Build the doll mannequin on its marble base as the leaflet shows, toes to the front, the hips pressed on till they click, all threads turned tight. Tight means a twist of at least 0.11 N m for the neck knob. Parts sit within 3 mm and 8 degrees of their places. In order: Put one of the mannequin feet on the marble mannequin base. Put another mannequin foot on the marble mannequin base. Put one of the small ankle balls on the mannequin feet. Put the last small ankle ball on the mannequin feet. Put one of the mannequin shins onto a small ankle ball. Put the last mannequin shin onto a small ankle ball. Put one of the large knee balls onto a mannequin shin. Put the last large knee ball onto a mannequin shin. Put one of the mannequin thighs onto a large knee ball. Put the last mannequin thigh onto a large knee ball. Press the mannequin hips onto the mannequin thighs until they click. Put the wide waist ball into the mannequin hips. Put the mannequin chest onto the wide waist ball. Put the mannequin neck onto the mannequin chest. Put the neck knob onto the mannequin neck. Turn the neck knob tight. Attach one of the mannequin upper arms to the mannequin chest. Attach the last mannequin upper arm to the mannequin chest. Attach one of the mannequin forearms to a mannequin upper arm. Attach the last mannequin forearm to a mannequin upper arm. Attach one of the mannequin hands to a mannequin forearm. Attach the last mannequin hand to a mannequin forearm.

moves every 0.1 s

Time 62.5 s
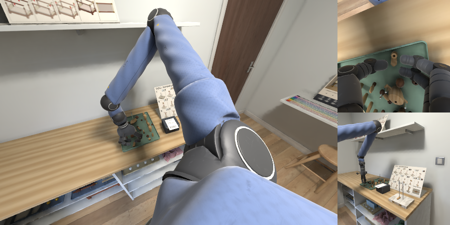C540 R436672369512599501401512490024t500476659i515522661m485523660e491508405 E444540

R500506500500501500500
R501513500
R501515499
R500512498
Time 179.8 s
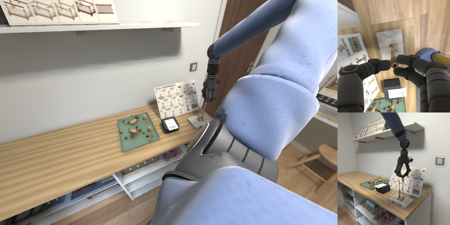C540 R573627436500600492522492403007t500483659i515515661m485510660e608474358 E444540

R500501499
hold
hold
hold
R500507498500500501500
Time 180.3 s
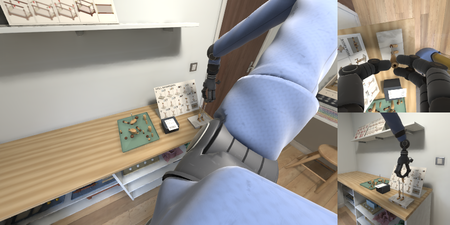C540 R573628436500600492522492403007t500483659i515515661m485510660e608474358 E444540

R500516498500500502500
R500523499500500502500
R501526499
R500527499
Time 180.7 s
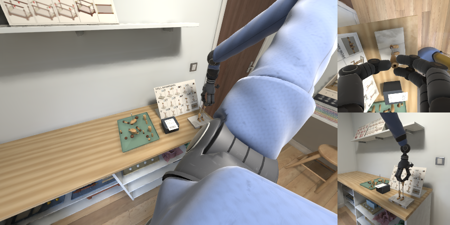C540 R573638436498600491523492403007t500483659i515514661m485510661e610480362 E444540

R499527498
R500527498
R500527499t500504498i500493496m500500499
R500528499m500499499
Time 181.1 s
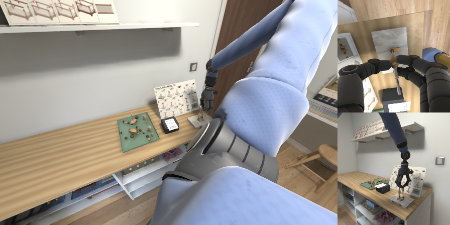C540 R573650436498600491523492403007t500483659i515514660m485511660e610488368 E444540

R500527498m500500499
R500520499i500494496
R500514499t500503499i500495497
R500506498t500501500i500498499
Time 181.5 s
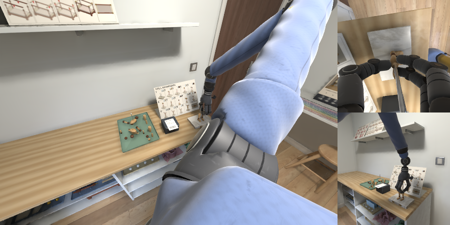C540 R573661436498600491523492403007t500483659i515515660m485511660e610494372 E444540

Rt500499500i500501500m500501500
Rt500497500i500502500m500502500
Rt500496500i500504500m500504500
R500499499t500495500i500505500m500505500
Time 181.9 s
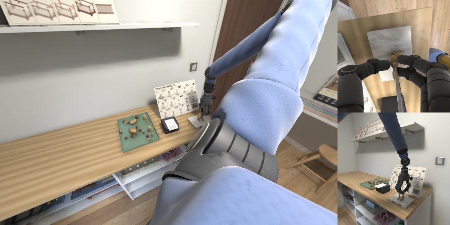C540 R573661436498600492523492403011t500480659i515516660m485513660e611495373 E444540

Ri500505500m500508500
hold
hold
hold
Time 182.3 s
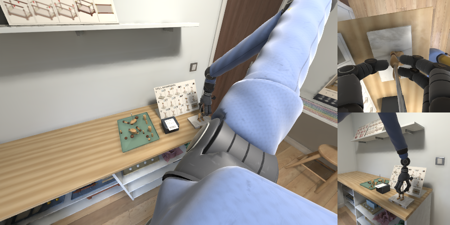C540 R573661436498600492523492403021t500477659i515521660m485520660e611495373 E444540

hold
hold
R500489499
R499479498501500501500t500497500i500503500m500504500
R499470497507503507500t500488501i500511499m500512500e504474477
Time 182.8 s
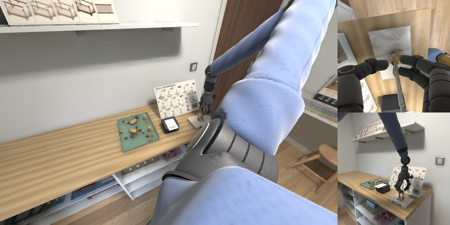C540 R572657436497600492523493403022t500476659i515522660m485521660e611492370 E444540

R499468495513505514500t500485505i500519509m500519509e509465463
R498482494517506518500t500485508i500515508e513475465
R497502493518507519500t500491507i500509507e514492477
R497515495518507519500i500503502e517508488
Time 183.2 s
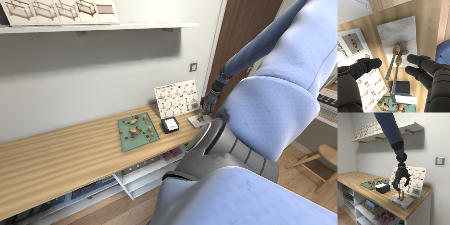C540 R571650435475596516512519403057t500459666i515539668m485540669e615479357 E444540

R498526496518507518500e529529494
R499531496516506516500e534543499
R499528496510503509500
R500519497
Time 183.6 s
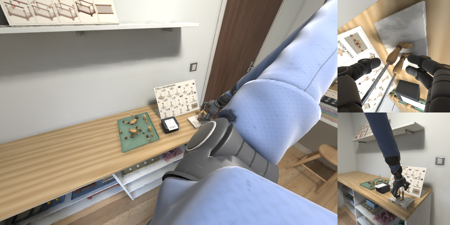C540 R569663434459583537499540408059t500458668i515540669m485540669e624491355 E444540

R499508499
R498502499
hold
hold
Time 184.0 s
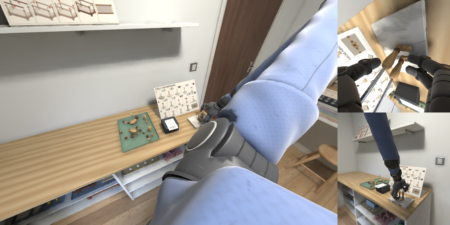C540 R569665434459583538499541409059t500458668i515540669m485540669e625494357 E444540

hold
hold
hold
hold
R499504499
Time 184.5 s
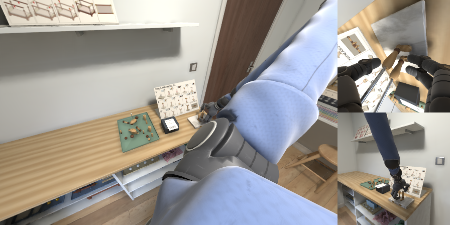C540 R569665434459583538499541409059t500458668i515540669m485540669e625494357 E444540

R499508499
R502506500
R504502500
hold
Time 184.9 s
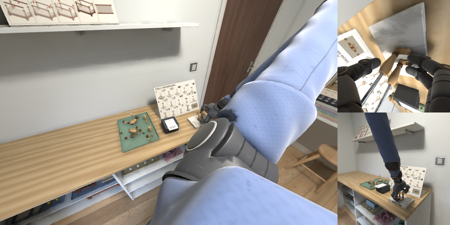C540 R570668435458583537499541409059t500458668i515540669m485540669e625496358 E444540

hold
R499498498
R498497499
hold
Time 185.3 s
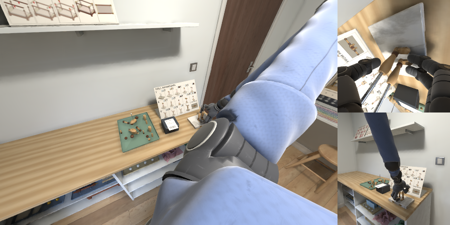C540 R570668434459583538499541409059t500458668i515540669m485540669e625496358 E444540

R499498499
hold
hold
R499487499
R499474499
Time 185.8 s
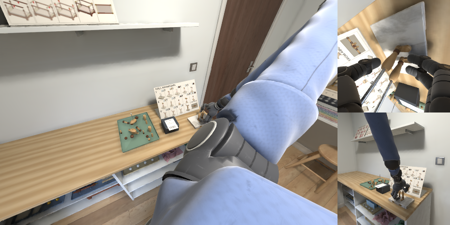C540 R570664434459583538499541409059t500458668i515540669m485540669e625494357 E444540

R497458498
R492449497
R475454492499499500500
R457469486498498498500
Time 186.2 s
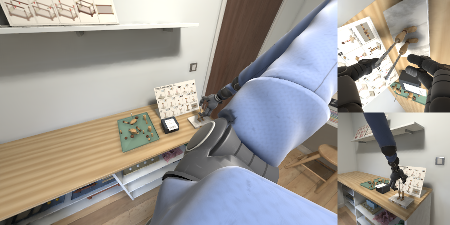C540 R562645432459583537500540408059t500458668i515540669m485540669e622480347 E444540

R445485483497497497500
R441497483497497497500
R440504482496497496500
R441506481496496495500t500502498i500496494m500496494
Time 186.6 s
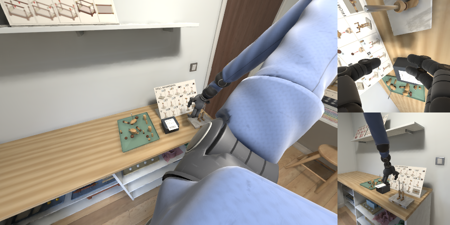C540 R537645424463588530506535407059t500458668i515540669m485540669e615477353 E444540

R441507481496496495500t500512491i500488491m500488491
R441508480496496495500i500489492
R441509480495495494500i500490496m500490496
R441509481495495494500i500494499m500494499
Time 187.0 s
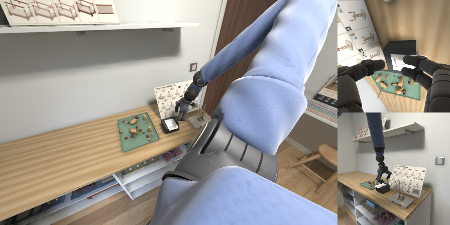C540 R514648416468592523514529405036t500470659i515528660m485528660e606484369 E444540

R443508482496495494500t500502500i500495500m500495500
R446507482496496494500t500502500i500496500m500496500
R455506484497497495500t500503500i500497500
R465504487498497496500t500504500i500500499m500500499
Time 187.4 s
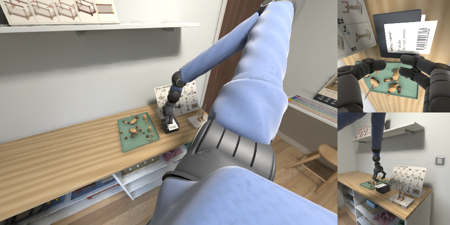C540 R490653408476596516523521405027t500473659i515523660m485523660e596499386 E444540

R470503489498497497500t500505499i500499499m500499499
R470503489498497497500t500500499i500500501m500500501e488540524
R475503491498498497500t500500499i500498500m500498500e490541521
R481502493498499498500t500500501i500499501m500499501
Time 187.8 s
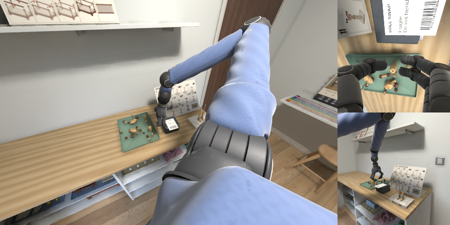C540 R479655404480597512527517405025t500475658i515522660m485522660e591515396 E444540

R484501494499499498500t500501500i500499499m500499499
R485501493500498498500t500502501i500501500m500501500
R484501493499498498500i500501500e484510511
R484501494e484508509
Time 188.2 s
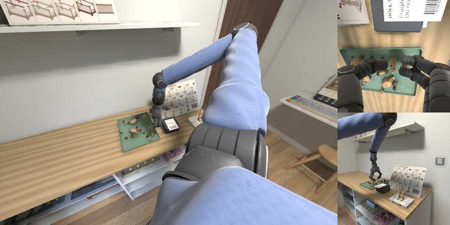C540 R472656402482598510530515406023t500476659i515522660m485522660e583520402 E444540

R485501495499499499500e482503508
R484501494499499498500e475493508
R480501492499499498500
R477502491499498498500
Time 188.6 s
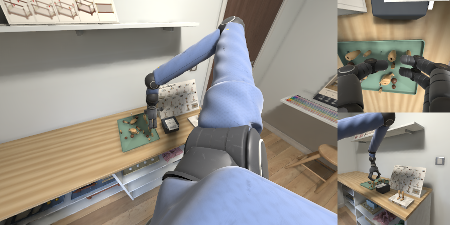C540 R464657399486599508532512406023t500477659i515522660m485522660e569514406 E444540

R476502491499498498500
R475502491498498498500
R472503490498497497500
R463505487498497497500
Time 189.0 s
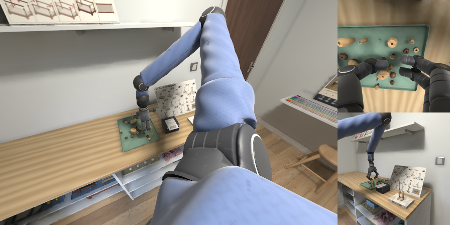C540 R454659396490599506535509407023t500477659i515522660m485523660e547506408 E444540

R455506485498497496500
R448508482498497496500
R444511480498497496500
R445515481498497496500
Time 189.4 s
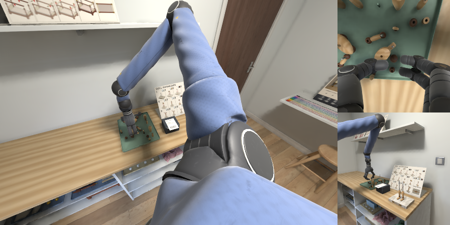C540 R429664388498600502540503409023t500477659i515523660m485523660e512502407 E444540

R450518482498497497500
R464519487
R480517492
R492510496500500501500
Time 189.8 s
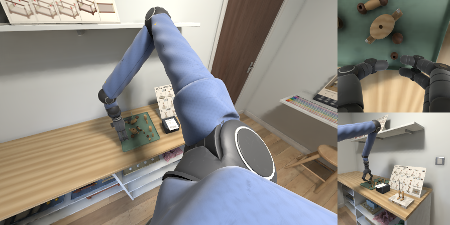C540 R416673383501600500542500409023t500477659i515523660m485523660e489507404 E444540

hold
hold
R501498499
hold
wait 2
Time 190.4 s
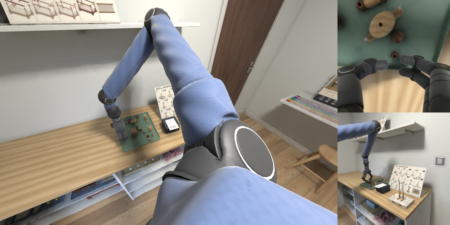C540 R415673383500600500542500409023t500477659i515523660m485523660e488507404 E444540

R502498499
hold
hold
hold
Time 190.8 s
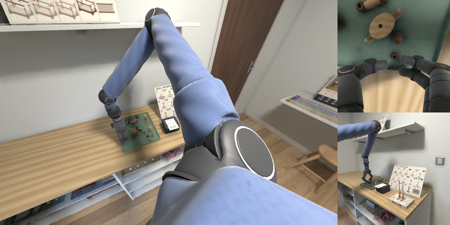C540 R416673383500600500542500409023t500477659i515523660m485523660e489507404 E444540

R501505499
R502512499
R502514498
R501512498
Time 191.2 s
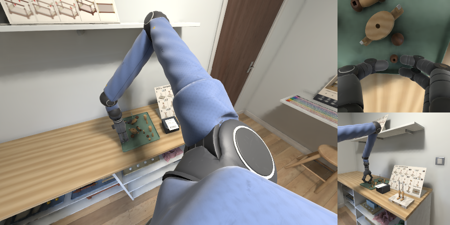C540 R416678383500600500542500409023t500477659i515523660m485523660e487510404 E444540

R500506499
Re503507504
hold
Rt500504500i500496500m500496500
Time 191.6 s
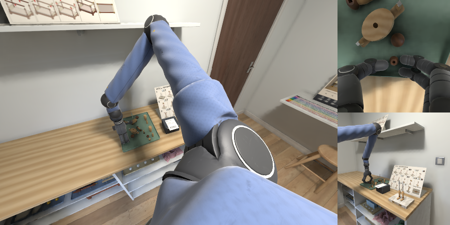C540 R416680383500600500542500409023t500477659i515523660m485523660e487513405 E444540

Rt500505500i500495500m500495500
Ri500495500
Rt500503500i500495500m500495500
Rt500503500i500495500m500495500
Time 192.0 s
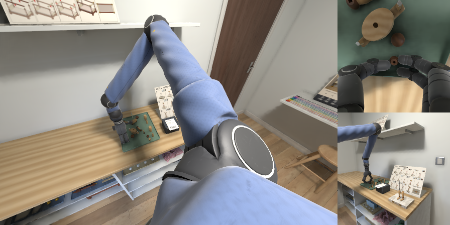C540 R416680383500600500542500409014t500481659i515518660m485517660e487513405 E444540

Rt500498500i500501500m500495500
Ri500501499m500495500
Rm500495500
Rm500495500
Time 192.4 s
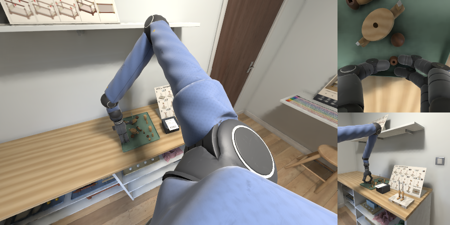C540 R416680383500600500542500409012t500480659i515518660m485511660e487513405 E444540

Rm500495500
Rt500503499i500498500m500500499
Rt500505499i500497500m500498500
Rt500506500i500495500
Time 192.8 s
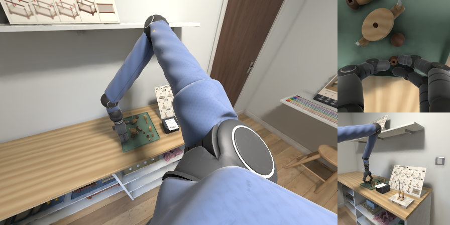C540 R416680383500600500542500409009t500481659i515517660m485508659e487513405 E444540

Rt500501500i500499500m500500501
Rt500502498i500497498m500500499
Rm500499499
Rt500504498i500495498m500498499
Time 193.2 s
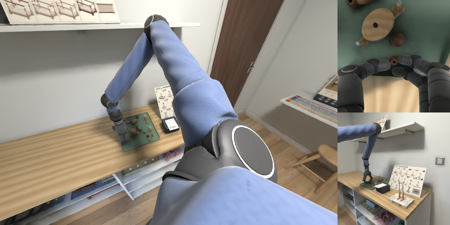C540 R416680383500600500542500409008t500482659i515518660m485507659e487513405 E444540

hold
hold
hold
hold
R499499498
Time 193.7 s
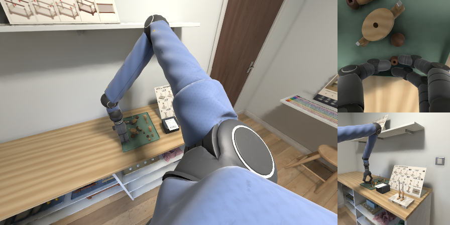C540 R416680383500600500542500409007t500482659i515518661m485506659e487513405 E444540

hold
hold
hold
R503488500
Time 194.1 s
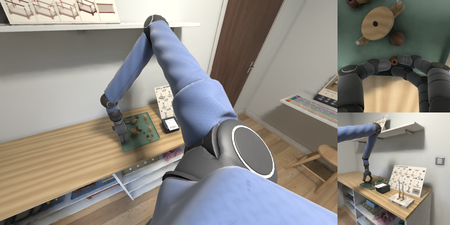C540 R416679383500600500542500409007t500482659i515518661m485506659e487513405 E444540

R509476502
R523468506
R538466511
R548469514
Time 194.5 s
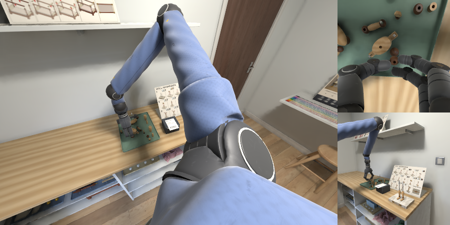C540 R428666387499600501542501409007t500482659i515518661m485506659e502504406 E444540

R553474516
R556479517
R556482517499500499500
R553484517e566506500
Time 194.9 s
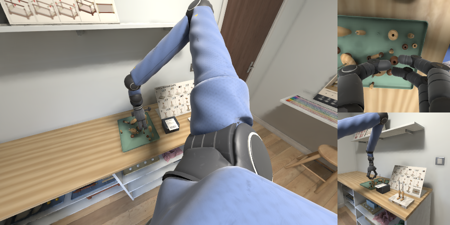C540 R452657395498600499542500409007t500482659i515518661m485506659e532501407 E444540

R550486515e562509498
R545488514e555509495
R540489512e548509494
R537489511e544510493
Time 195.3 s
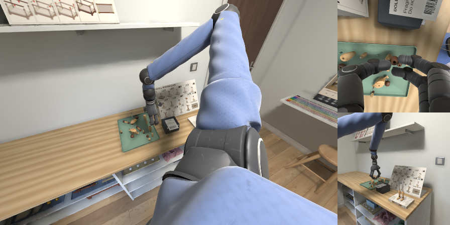C540 R470653401498600499542500409007t500482659i515518661m485506659e559505405 E444540

R534489510e540511492
R531491509e539518493
R527492508500500498500e536522495
R526492507e528508492
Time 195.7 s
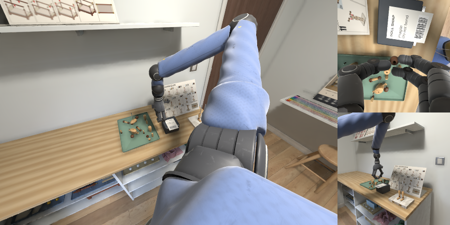C540 R483649406499600499542499409007t500482659i515518661m485506659e578512401 E444540

R526492507e516486488
R529491508e509468483
R533490509e505455478
R536488510e505455475
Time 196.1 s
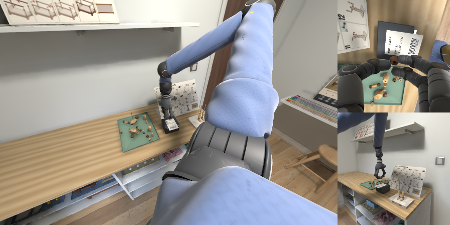C540 R496646410500600499542499409007t500482659i515518661m485506659e584500393 E444540

R539487512e513467475
R543487514e521478475
R547487515e522480474
R552485515e521478472
